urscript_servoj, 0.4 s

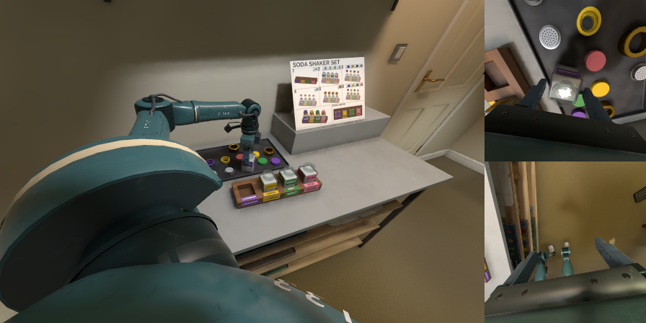R joints 113 39 -101 82 -73 97 -137, 516 -220 280, 0 0 -100, 0 -100 0, 110. L joints 76 77 -85 86 -92 81 -42, 434 501 78, 1 0 -100, 78 63 0, 70. Torso joints 375. Base. Head 54 40. Camera 80 68 512, 45 62 -64, 81 -59 0
servoj([1.9794, 0.6753, -1.7567, 1.4336, -1.2673, 1.6866, -2.3954]) # right
rq_move(0) # right
servoj([1.3282, 1.3477, -1.4759, 1.5014, -1.6132, 1.4189, -0.7350]) # left
rq_move(92) # left
set_torso([0.375])
set_base([0.000, 0.000, 0.0000])
set_head([0.9369, 0.6969])

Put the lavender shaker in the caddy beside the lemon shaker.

servoj([1.2937, 1.3411, -1.4810, 1.4918, -1.6190, 1.3779, -0.7363]) # left
set_head([0.9344, 0.6965])
